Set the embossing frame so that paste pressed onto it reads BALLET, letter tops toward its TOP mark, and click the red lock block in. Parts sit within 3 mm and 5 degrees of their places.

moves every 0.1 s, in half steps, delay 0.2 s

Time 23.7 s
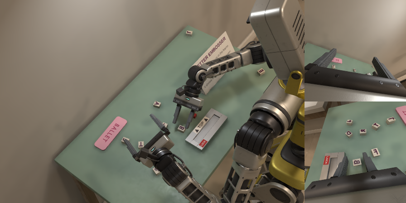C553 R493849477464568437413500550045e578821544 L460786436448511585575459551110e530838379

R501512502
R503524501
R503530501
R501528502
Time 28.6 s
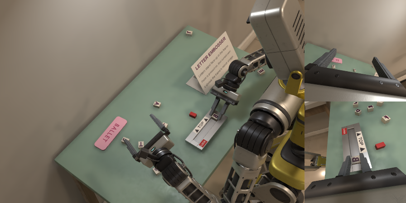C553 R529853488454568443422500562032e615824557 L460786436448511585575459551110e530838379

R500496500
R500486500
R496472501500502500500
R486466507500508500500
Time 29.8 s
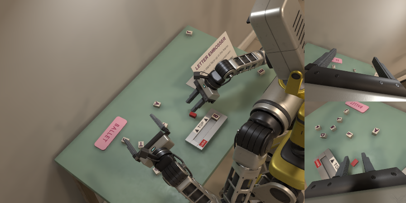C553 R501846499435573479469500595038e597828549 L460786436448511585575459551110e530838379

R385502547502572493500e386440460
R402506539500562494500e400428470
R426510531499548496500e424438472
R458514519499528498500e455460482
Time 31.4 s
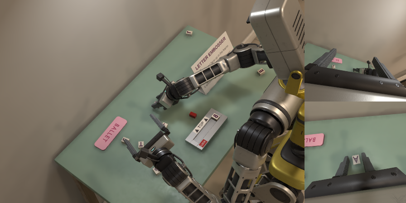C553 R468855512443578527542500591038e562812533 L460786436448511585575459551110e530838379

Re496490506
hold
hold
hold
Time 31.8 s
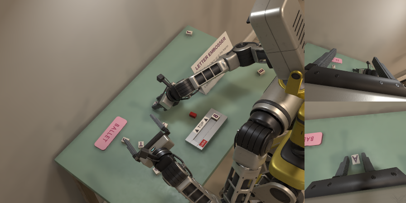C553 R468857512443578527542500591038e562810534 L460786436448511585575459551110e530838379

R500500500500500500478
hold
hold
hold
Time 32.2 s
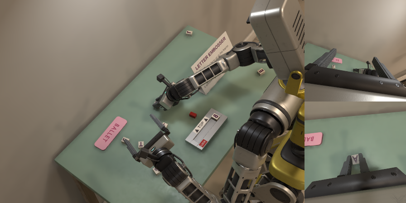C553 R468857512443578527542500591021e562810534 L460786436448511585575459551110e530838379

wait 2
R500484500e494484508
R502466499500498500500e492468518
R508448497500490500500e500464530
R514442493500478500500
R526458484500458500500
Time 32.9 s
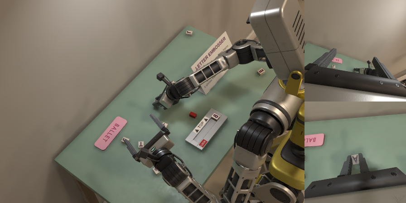C553 R468853512443577526541500591021e561807536 L460786436448511585575459551110e530838379

R541482477499440498500
R549496472499428498500
R552500469498422501500
R554502468498418501500
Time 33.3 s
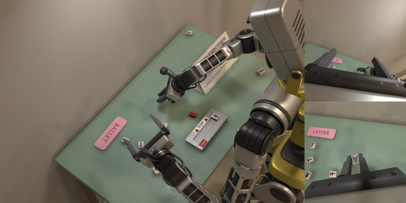C553 R474845509438578509514499599021e566803546 L460786436448511585575459551110e530838380

R555500470500418500500
R554500468500418500500
R554502468499418498500
R552500469499418498500
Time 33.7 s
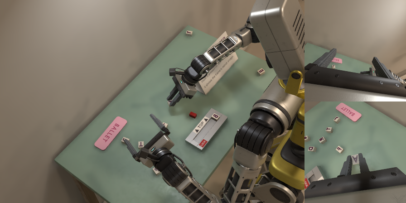C553 R485845503443578474457499590021e577800557 L460786436448511585575459551110e530838380

R554498468498418501500
R556500467498418501500
R554502468500418500500
R554500468500416500500
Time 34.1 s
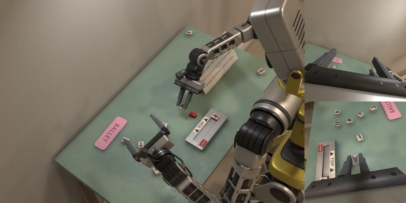C553 R497844496468578446414500551021e578799559 L460786436448511585575459551110e530838380

R554500468500418500500
R554500468500418500500
R554500468502418499500
R555500470500420500500
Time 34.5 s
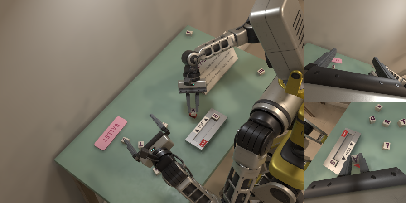C553 R509845489504577437400500493021e572800554 L460786436448511585575459551110e530838380

R551500471500424500500
R543500476500436500500
R532502482502452499500
R518510491500472500500
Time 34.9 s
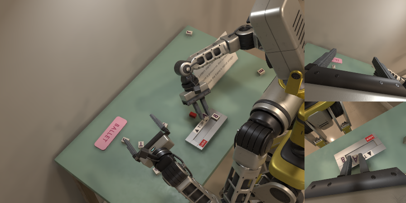C553 R520845483538577450421500439021e563798545 L460786436448511585575459551110e530838380

R509520495500488500500
R504526499
R500524500
R498514501
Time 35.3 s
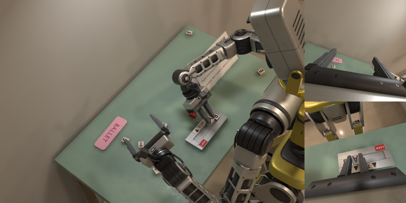C553 R525847480550578461438500421021e559798539 L460786436448511585575459551110e530838380

hold
hold
R500502500
R503504501
R505506502
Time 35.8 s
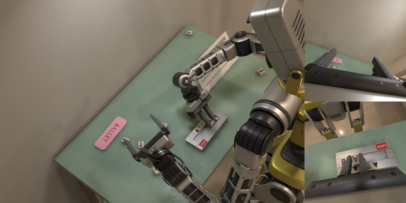C553 R525850480549578461438500422021e559800539 L460786436448511585575459551110e530838380

R503506503
R501508502
R501510502
R500510500
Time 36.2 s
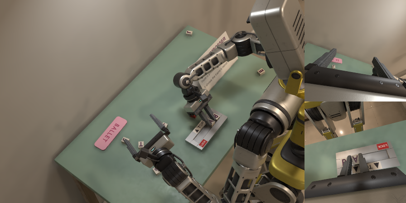C553 R526851481549578461438500422021e560800539 L460786436448511585575459551110e530838380

R500506500
R500504500
R500504500
hold
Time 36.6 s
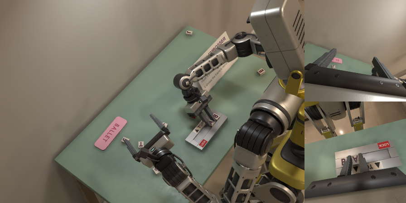C553 R526853481549578461438500422021e560801539 L460786436448511585575459551110e530838380

hold
R500502500500500500510
R500502500500500500505
hold
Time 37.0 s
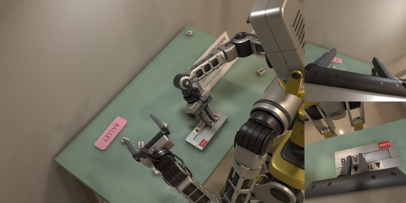C553 R526853481550578461438500422021e560801539 L460786436448511585575459551110e530838380

R500494500
R500488500
R500482500
R500476500500500500512
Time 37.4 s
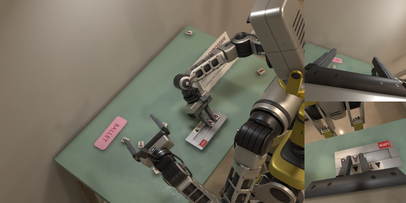C553 R526853481550577461438500422026e560801539 L460786436448511585575459551110e530838380

R498474507500502500500
R498472513500508500500
R497458533500520500500
R492440554497532499500
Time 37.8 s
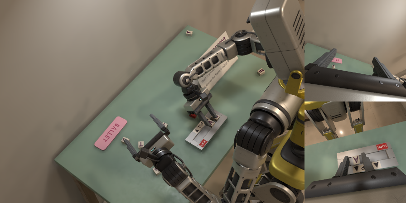C553 R526848481549578461437500422038e560799540 L460786436448511585575459551110e530838380

R490424574497542497500
R490416584497548497500
R489412589497550499500
R489414589497550499500
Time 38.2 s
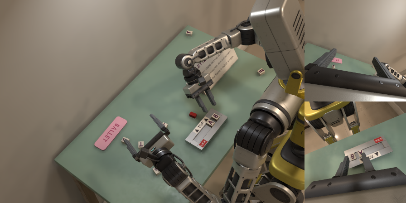C553 R524836492540577450422500437038e567795551 L460786436448511585575459551110e530838380

R489424589497552497500
R487436589495552498500
R489458589496550499500
R489476589497550499500
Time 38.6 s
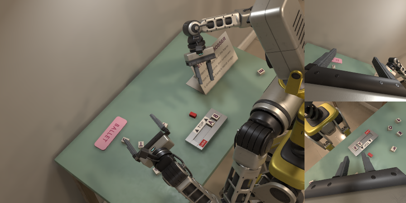C553 R522818511519575437404500471038e580787564 L460786436448511585575459551110e530838380

R489490587497552499500
R487498588496552501500
R489502589496552501500
R488500591498552501500
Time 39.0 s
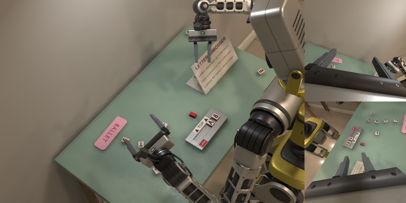C553 R519812530494574433400500509038e593785571 L460786436448511585575459551110e530838380

R487500589498550501500
R489502589498550501500e544492510
R489502589497552503500e548492508
R489498589497552503500
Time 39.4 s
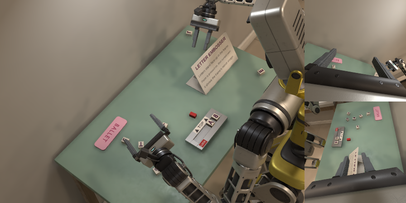C553 R517812549469572438411500545038e604785574 L460786436448511585575459551110e530838380

R489500589499552503500
R487502589499552503500
R487508588499552503500
R489516589499552503500
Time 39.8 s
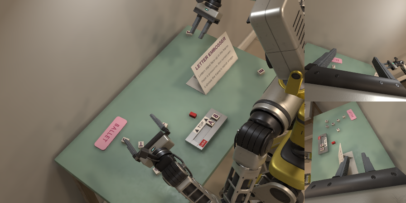C553 R514812568446570453434500575038e613784575 L460786436448511585575459551110e530838379

R489534589499552503500
R489554589499552504500
R487572589501552504500
R487584589501552504500
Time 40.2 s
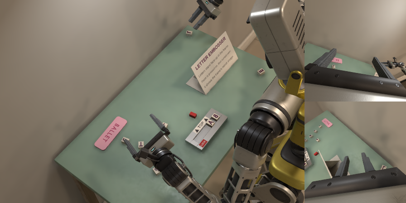C553 R512816587431569476467501595038e617784575 L460786436448511585575459551110e530838379

R489590587501550504500
R489588582501548502500
R491580569501542502500
R493570551501532502500
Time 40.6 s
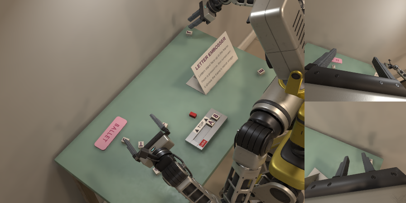C553 R509833606426567503505500600038e616790574 L460786436448511585575459551110e530838379

R496550529503518501500
R498532511502508499500
R499514503
R498506501500500500500
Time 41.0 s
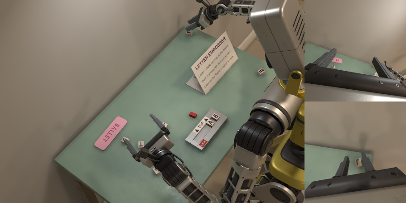C553 R508847618428566521528500596038e610795573 L460786436448511585575459551110e530838379

hold
R500500500
R500502500
R500512500
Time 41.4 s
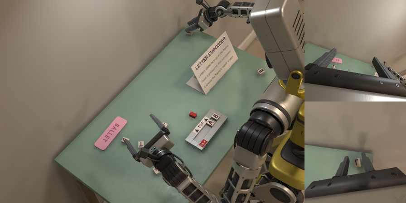C553 R507849618428566522529500596038e609796572 L460786436448511585575459551110e530838379

R500524500
R502528499
R502528499
R500522500
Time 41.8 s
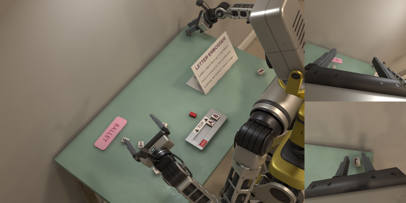C553 R508852618428566522529500596038e608797572 L460786436448511585575459551110e530838379

R498514501
hold
hold
hold
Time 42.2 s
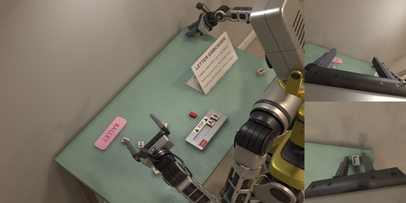C553 R508856618428566522529500596038e607800571 L460786436448511585575459551110e530838379

R500500500500500500478
hold
hold
hold
hold
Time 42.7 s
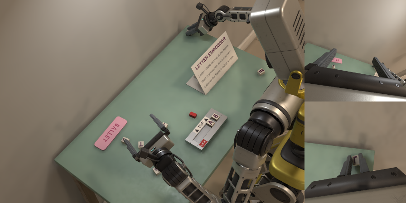C553 R508856618428566522529500596021e607800571 L460786436448511585575459551110e530838379

hold
R500492500
R501478497
R502456489500494500500
R502436476500486500500
R503420454500476500500
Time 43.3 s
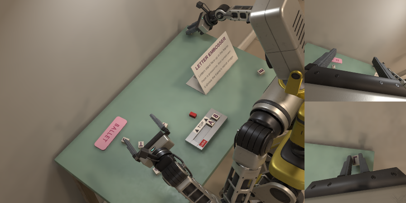C553 R508853618428566521528500596021e608799571 L460786436448511585575459551110e530838379

R504410435500464500500
R506406421500456500500e533466509
R506404415498452501500e524464508
R505406413498452501500
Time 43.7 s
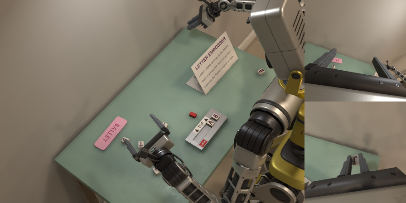C553 R509836607425566507508499600021e615792574 L460786436448511585575459551110e530838379

R507412413500452500500
R506426411500450500500
R506446411498450501500
R504468411498450501500
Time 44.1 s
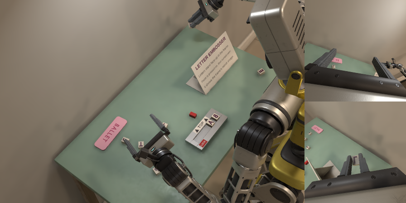C553 R510817589427566481474499597021e618786575 L460786436448511585575459551110e530838379

R504486411500452500500
R507496413500452500500
R507500413499452498500
R507500413499452498500
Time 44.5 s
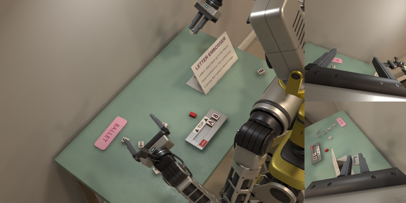C553 R512811570438566457442499582021e615785575 L460786436448511585575459551110e530838379

R505500413500452500500
R507500413498452501500
R507500413498452501500
R508500414500452500500
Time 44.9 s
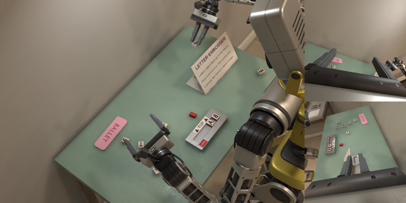C553 R513811551457566438417499556021e608786574 L460786436448511585575459551110e530838379

R507500413500452500500
R505500413500454500500
R506500415500454500500
R508500414499452498500
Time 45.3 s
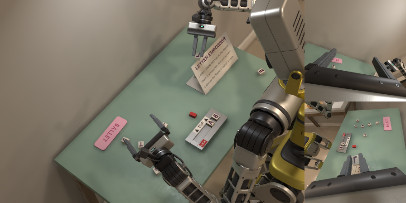C553 R515811533482565427403499524021e597788572 L460786436448511585575459551110e530838379

R507500413499452498500
R505500413500454500500e432492465
R506500415500454500500
R508508414500452500500
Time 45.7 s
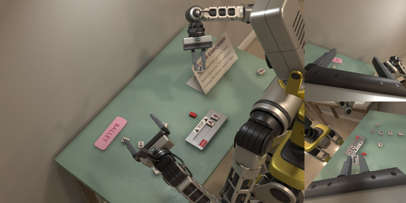C553 R516811514508565425401500489021e584788566 L460786436448511585575459551110e530838379

R507522413500452500500
R507542413500454500500
R507560413500454500500
R506576415501454502500
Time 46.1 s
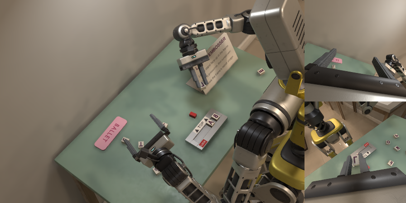C553 R518814496534565432411500455021e569788556 L460786436448511585575459551110e530838379

R506586417501456502500
R506590432500464500500
R505588449500472500500
R503582471501484502500
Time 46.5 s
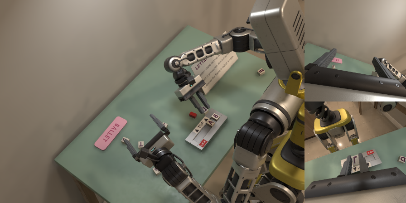C553 R519831478554565447430500428021e557794538 L460786436448511585575459551110e530838379

R500570489
R499550498
R500530500
R500514500500500500500
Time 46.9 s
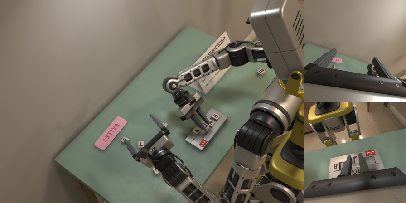C553 R520847473559566453438500422021e553800526 L460786436448511585575459551110e530838379

hold
hold
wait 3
R501502504
R504504505
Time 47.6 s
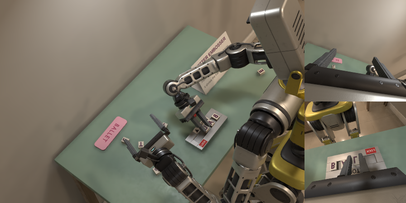C553 R520850473559566453438500422021e553802525 L460786436448511585575459551110e530838379

R503508503
R501508502
R500508500
R500508500
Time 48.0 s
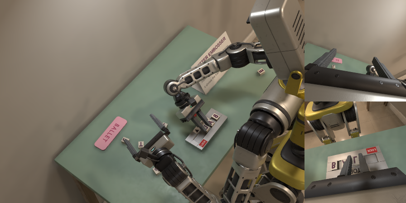C553 R520850473559566453438500422021e554802526 L460786436448511585575459551110e530838379

R503508501
R503506503
R505504507
R505502509
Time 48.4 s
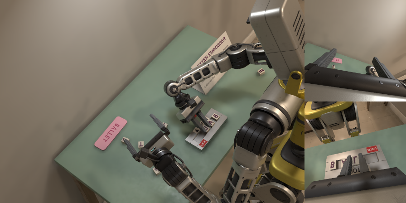C553 R520852473559566453438500422021e554803525 L460786436448511585575459551110e530838379

R507500508
R508500510
R507500508
hold
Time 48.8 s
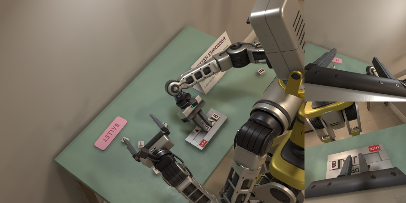C553 R522853475559566453438500422021e555803527 L460786436448511585575459551110e530838379

R501500502
hold
hold
R500500500500500500510
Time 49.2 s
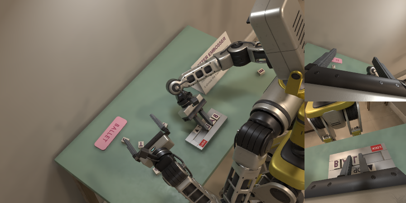C553 R522853476559566453438500422021e556804529 L460786436448511585575459551110e530838379

R500500500500500500504
L496502501500498500460
R500496500 L482508509496492499460
R500490500 L464518519490482497460
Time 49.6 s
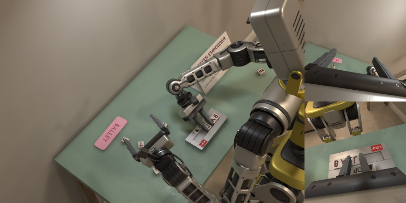C553 R522853476559566453438500422025e556804529 L460786436448511585575459551109e530838379

R500482500 L455536529483466493474e490490491
R500476500500500500519 L459550534475452490500e485492495
R501474504500502500500 L465558534474446488500e472498516
R500474506500506500500 L471558532476444485500e455502541
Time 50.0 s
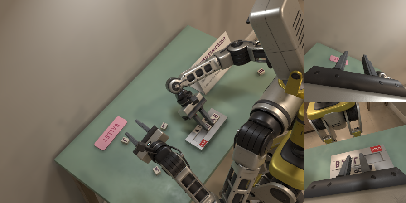C553 R522850476559566453438500422026e556803530 L452791440434521573563462568044e528837379

R499476509500508500500 L478548527479450484500e449496542
R500480511500510500500 L487528517486466490500e451476507
R500486511500510500500 L493516509494480494500e452450460
R501490510500510500500 L496512508496486495500e437406418
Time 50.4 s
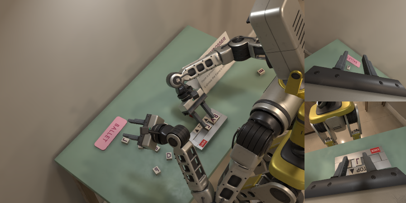C553 R522845478557566451434500425044e557801533 L447802447417538540530470591044e520836385

R501490510500510500500 L496514508495488493500e430372410
R500488511500512500500 L496516508495488493500e436378440
R500488511500512500500 L495516504495488493500e450406473
R500490511500510500500 L495516504495486493500e460442500
